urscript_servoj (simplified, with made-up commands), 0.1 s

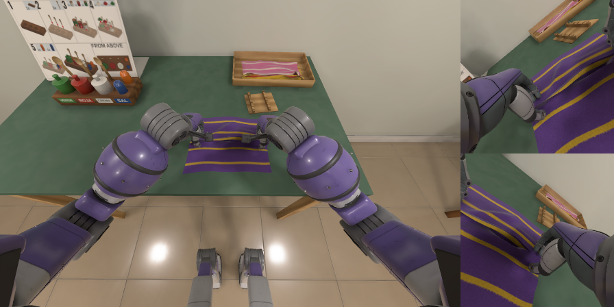R joints 46 25 -36 126 6 -96 44, 460 -105 19, 2 0 -100, 100 -4 2, 28, tips 15 25 124, 21 69 125, 4 67 125, -13 68 122. L joints 47 28 -36 125 11 -92 42, 469 107 19, 2 0 -100, -100 4 -2, 29, tips 15 -25 124, 21 -69 125, 4 -68 126, -12 -68 121. Torso joints 408. Base. Head 0 60. Camera 161 0 451, 50 0 -87, 0 -100 0
right: servoj([0.7978, 0.4376, -0.6205, 2.2062, 0.1047, -1.6765, 0.7747])
right: rq_move(180)
right: set_thumb([0.015, 0.025, 0.124])
right: set_index([0.021, 0.069, 0.125])
right: set_middle([0.004, 0.067, 0.125])
right: set_ring([-0.013, 0.068, 0.122])
left: servoj([0.8274, 0.4858, -0.6201, 2.1832, 0.1956, -1.6086, 0.7321])
left: rq_move(179)
left: set_thumb([0.015, -0.025, 0.124])
left: set_index([0.021, -0.069, 0.125])
left: set_middle([0.004, -0.068, 0.126])
left: set_ring([-0.012, -0.068, 0.121])
set_torso([0.408])
set_base([0.000, 0.000, 0.0000])
set_head([-0.0004, 1.0479])

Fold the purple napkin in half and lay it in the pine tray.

right: rq_move(200)
right: set_thumb([0.015, 0.029, 0.124])
right: set_index([0.021, 0.065, 0.125])
right: set_middle([0.004, 0.063, 0.125])
right: set_ring([-0.013, 0.063, 0.122])
left: rq_move(197)
left: set_thumb([0.015, -0.028, 0.124])
left: set_index([0.021, -0.065, 0.125])
left: set_middle([0.004, -0.062, 0.126])
left: set_ring([-0.012, -0.063, 0.121])
